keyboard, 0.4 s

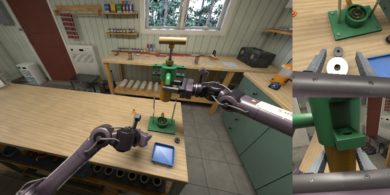R 100 282 473, -93 5 37, 37 0 93, 58. L -11 515 359, 35 71 62, 87 0 -49, 62. Base. Camera 589, 0 60 80, 100 0 0

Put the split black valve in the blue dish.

R> d1 x10 L> d68 r16 w58 q8 x32
